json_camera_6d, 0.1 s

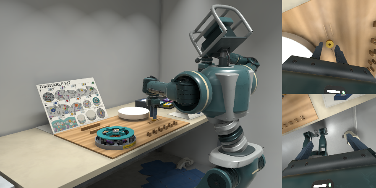R 398 -67 1674, 0 98 19, 73 -13 67, 110. L 79 141 1747, -1 98 21, 34 20 -92, 40. Base. Camera 531, 1 -98 -20
{"right": {"position": [0.398, -0.067, 1.674], "rotation": [-0.683, -0.143, 0.716, 0.730, -0.128, 0.671], "gripper": 0.110}, "left": {"position": [0.079, 0.141, 1.747], "rotation": [0.939, -0.057, 0.338, 0.343, 0.198, -0.918], "gripper": 0.040}, "base": [0.000, 0.000, 0.000]}

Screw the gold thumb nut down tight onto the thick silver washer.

{"right": {"position": [0.398, -0.067, 1.674], "rotation": [-0.683, -0.143, 0.716, 0.730, -0.128, 0.671], "gripper": 0.110}, "left": {"position": [0.080, 0.145, 1.747], "rotation": [0.939, -0.057, 0.338, 0.343, 0.197, -0.918], "gripper": 0.040}, "base": [0.000, 0.000, 0.000]}
